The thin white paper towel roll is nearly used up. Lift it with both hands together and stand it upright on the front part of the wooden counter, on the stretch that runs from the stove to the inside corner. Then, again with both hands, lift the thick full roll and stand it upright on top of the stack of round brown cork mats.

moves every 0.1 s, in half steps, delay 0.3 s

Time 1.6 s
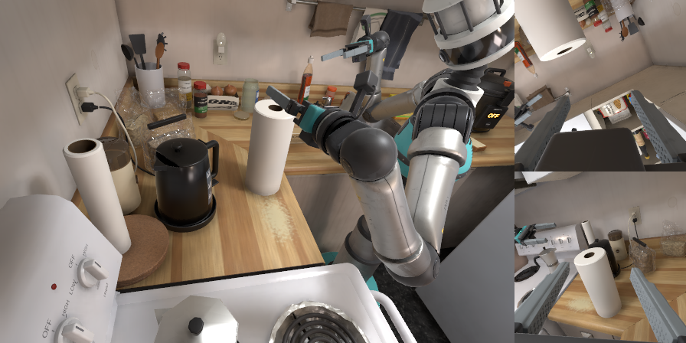C538 R565551466421516440449537577080e633606499 L520552373465511593411465471080e582598316

hold
R495500486502498502500 L485506495500496498500
R487502467506496503500 L465516489500492496500
R479500448511494507500 L442526482501486494500
R474496436513492509500 L425534477501480492500
R471494429515490511500 L415540474501476492500
R468494423515490513500e450490479 L409542471501474490500
R470496419517490512500e447490473 L406542467503472488500
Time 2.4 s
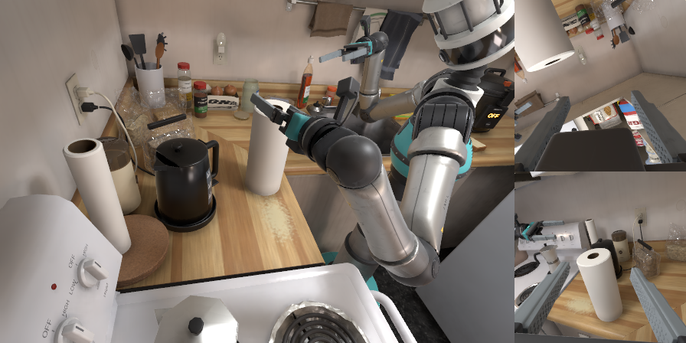C538 R563551459423516439446532577080e630605498 L513555371460512591412468466080e582598316

R469498415520488514500 L406542467503470488500
R469502415520486514500 L408540467501468488500
R467508415521486514500 L412538465501466488500
R469512415522486516500 L416534464503464488500
R471518414522486516500 L422530466503464486500
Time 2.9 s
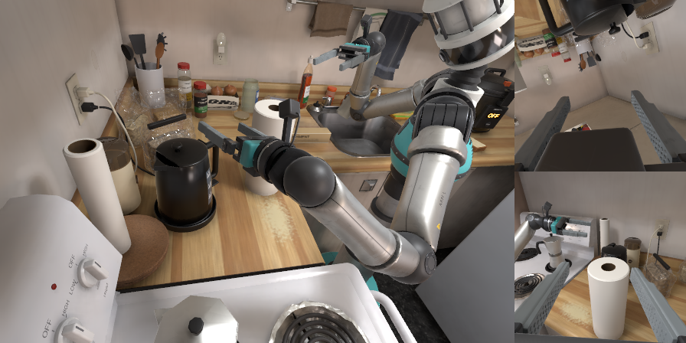C538 R554550435428518433434511574080e617602492 L486568362439516578421478443080e579596316

R473524416522486516500 L428526465503466486500
R474528416522488516500e470500459 L434522466503466486500
R476534418522488516500e474502458 L442520468503466486500
R478538420521486514500e478500464 L449516469503466486500
R481536436517488512500 L459510474503472490500
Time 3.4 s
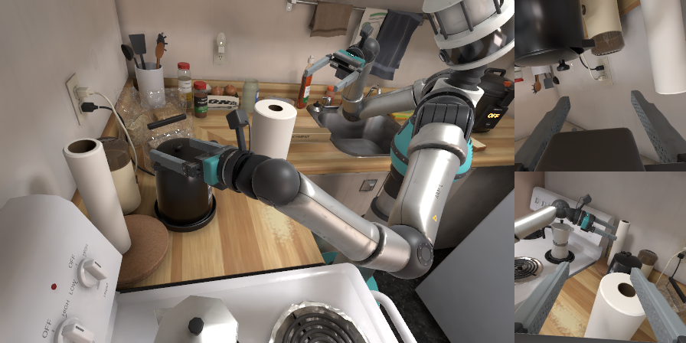C538 R546554413434522429425488565080e606599483 L466576353422524558439488422080e574591315

R487528453513492509500 L474504482501480492500
R492524465511494507500 L484502481499482494500e490494503
R493522469509494507500 L488500477500484496500e483534528
R491524467509494507500 L484502485502486496500e466568562
R487538453513492509500 L479500488501480492500e450566583
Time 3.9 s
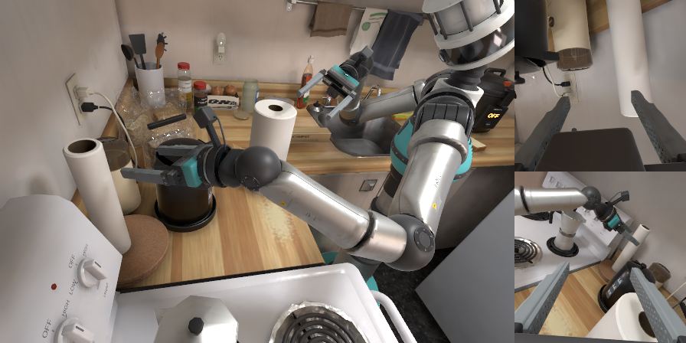C538 R541563393439527426422466552080e600600474 L454580345412533534463495407080e570583314

R484552441519488512500 L478498482501472488500e443548592
R486554443519488512500 L484494478501470488500e447530588
R487550451517490510500 L490494481501474490500e455516577
R490538465513492509500 L493496487501478492500e466506562
R494528477511492507500 L495498490499482494500e475502549
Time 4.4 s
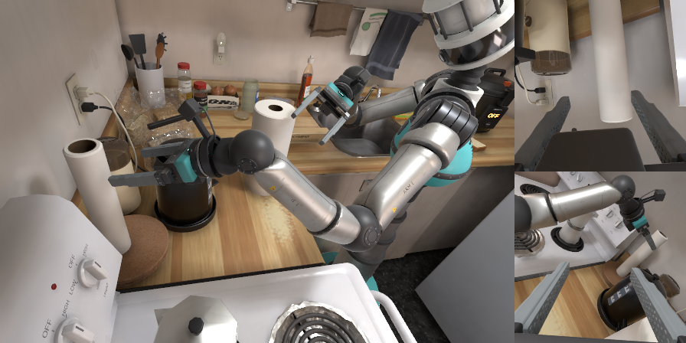C538 R537574380442532425422453540080e599600469 L449580340410540516482499402080e559595331

R497514486 L498500496500490496500e487500527
R498504496502498502500 L498498498
R500500500
hold
L498502500
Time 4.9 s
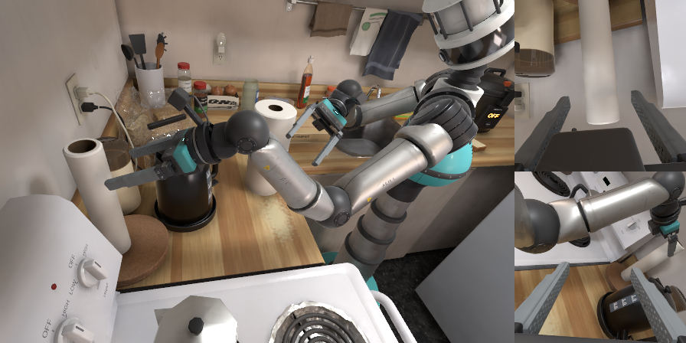C538 R535582373445535424423444530080e597600466 L448579338411545503497500400080e551597346

L486510499500502500500e493500511
L468522497500506500500e484494524
L453530497500510500500e477484532
L446536499500512500500e478476524
L446534503e479472514
L450526503
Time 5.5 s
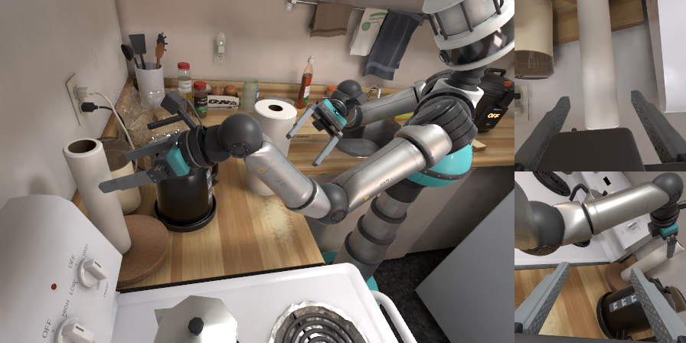C538 R535582373445535424423444530080e597600466 L444582338411546505494500400080e549596348

L458520504
L470514503
L484508502500500502500
hold
hold
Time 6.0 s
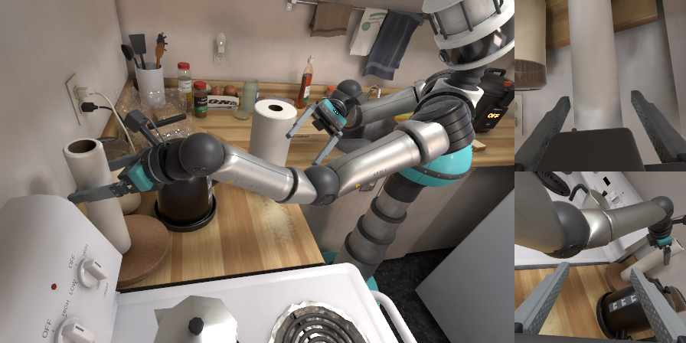C538 R535582373445535424423444530080e597600466 L430590339412546511488500401080e543588353

L500500500
L500500500500500500496
hold
L500500500500500500496
hold
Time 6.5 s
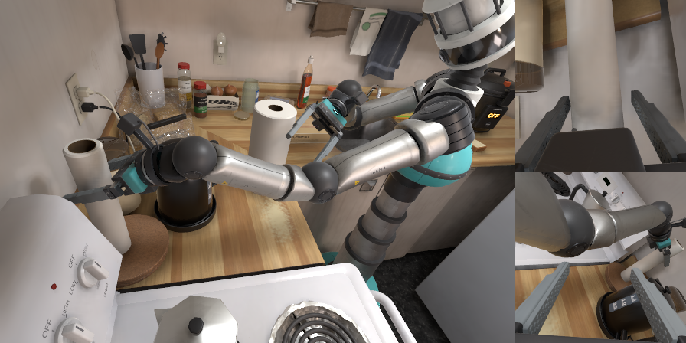C538 R535582373445535424423444530080e597600466 L428591339411545511488500401080e542587353

L500500500500500500496
hold
L500500500500500500496
hold
L500500500500500500496
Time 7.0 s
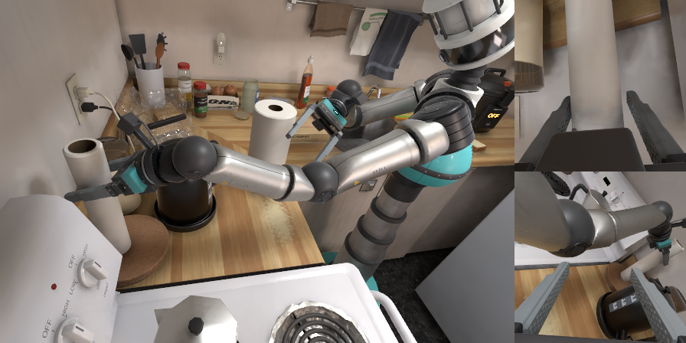C538 R535582373445535424423444530080e597600466 L428591339411545511488500401068e542587353

hold
L500500500500500500496
hold
L500500500500500500496
hold
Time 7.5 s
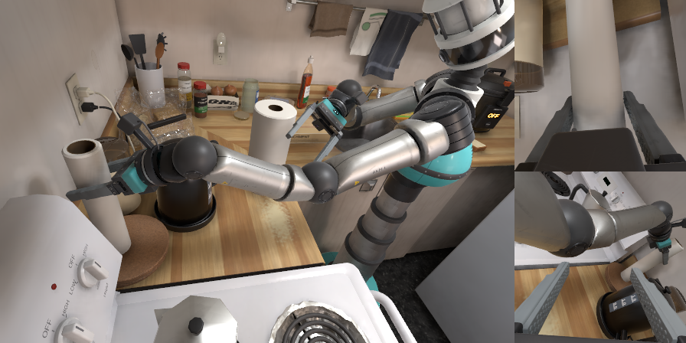C538 R535582373445535424423444530080e597600466 L428591339411545511488500401060e542587353

hold
L500500500500500500496
hold
L500500500500500500496
hold
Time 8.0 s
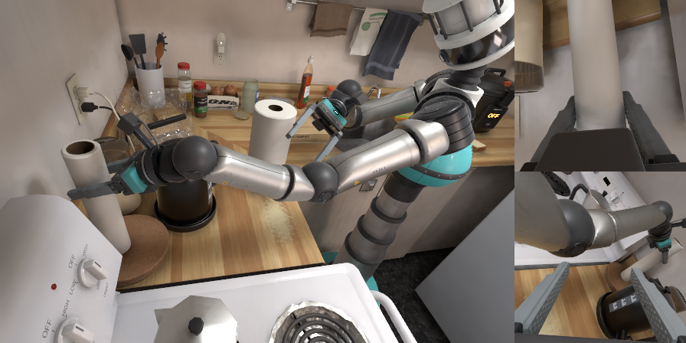C538 R535582373445535424423444530080e597600466 L428591339411545511488500401054e542587353

L510498501499500506496
L526496503497502514500
R502502500 L543494508496504522496
R502502498498502500500 L555496509497506528500
R502504498 L565500512495510529506
R504504498498502502500 L576502513493514527500
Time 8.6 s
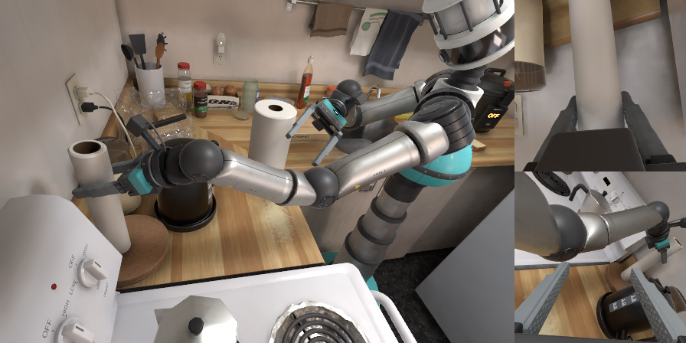C538 R535582373445535424423444530080e597600466 L431590339409541511488498401051e545593353

R506506497 L580504516490520523500
R508506497498502500500 L582504518490524517506
R506506497498504500500 L576504516489528509500e558526460
R506508497498504502500 L566502517488530503500
R504506498498502502500 L554500515490528499500
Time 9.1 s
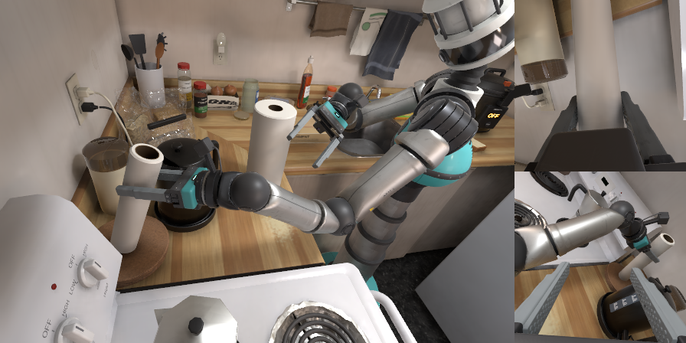C538 R536583373444534425424444532080e598602465 L447590342403519518480490402049e563613352

R502504500498502500500 L546498514492524497500
R502504500498502500500 L539498510492520499500
R502504498 L535500509494516499500
R502502498 L533508509494514499500
R502502500500502500500 L533512509494516501500
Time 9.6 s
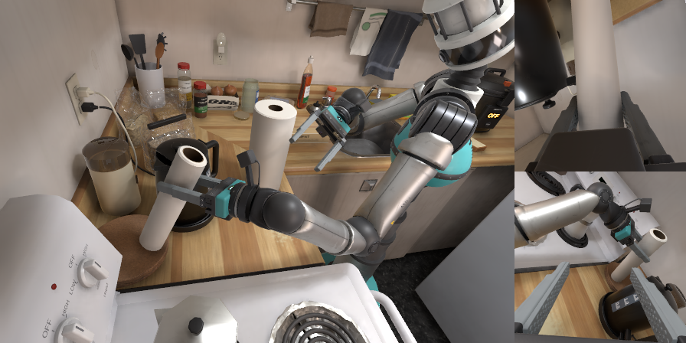C538 R537584372441532426425444535080e600605464 L467591347410517541456479413049e574617343

L535514509494516501500
L537516508494514499500
L537516508494514501500
L539516508496514502500
L539516508497510506500
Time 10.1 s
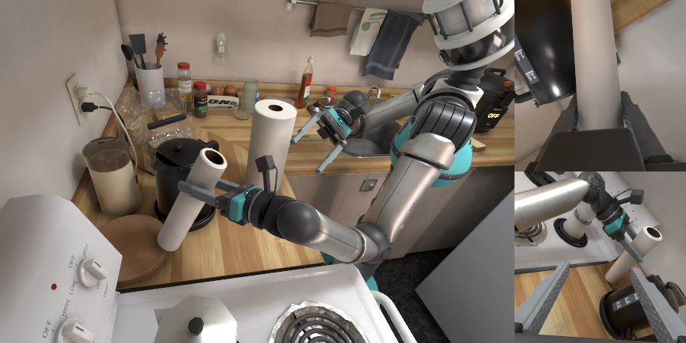C538 R538585372440531426426444536080e601606464 L477593349417520553444474422049e579617339

L539518508495508511500
L539516506495506513500
L541516506495506513500
L545514508495506515500
L547514507494506517500
